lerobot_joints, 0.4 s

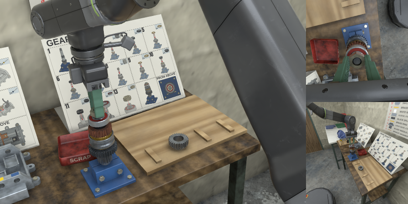R joints -14 49 59 0 72 -67, 677 86 208, 0 0 -100, -99 15 0, 29. Torso joints 512. Camera 4 316 614, 76 -42 -50, -52 -85 -6
{"j1.pos": -13.9, "j2.pos": 48.9, "j3.pos": 59.3, "j4.pos": 0.0, "j5.pos": 71.6, "j6.pos": -67.4, "grip.pos": 26, "t1.pos": 512.3}

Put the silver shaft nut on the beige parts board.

{"j1.pos": -13.9, "j2.pos": 49.0, "j3.pos": 59.1, "j4.pos": 0.1, "j5.pos": 71.9, "j6.pos": -115.0, "grip.pos": 0, "t1.pos": 512.3}
